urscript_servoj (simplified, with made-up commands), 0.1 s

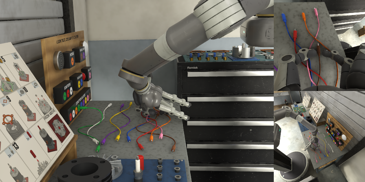R joints -65 100 -60 102 43 63 152, 470 -62 11, -21 -63 -75, -98 17 12, 16, tips 0 -21 158, 30 125 157, 0 18 160, -30 124 157. Torso joints 904. Base. Camera 275 1131 411, 22 -94 -24, -97 -22 -3
servoj([-1.1309, 1.7447, -1.0490, 1.7824, 0.7522, 1.0969, 2.6559])
rq_move(229)
set_thumb([0.000, -0.021, 0.158])
set_index([0.030, 0.125, 0.157])
set_middle([0.000, 0.018, 0.160])
set_ring([-0.030, 0.124, 0.157])
set_torso([0.904])
set_base([0.000, 0.000, 0.0000])

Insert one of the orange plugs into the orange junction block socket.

servoj([-1.1302, 1.7457, -1.0484, 1.7810, 0.7512, 1.0978, 2.6555])
set_thumb([0.000, -0.020, 0.158])
set_index([0.030, 0.124, 0.157])
set_ring([-0.030, 0.125, 0.156])
set_base([0.000, 0.000, -0.0001])
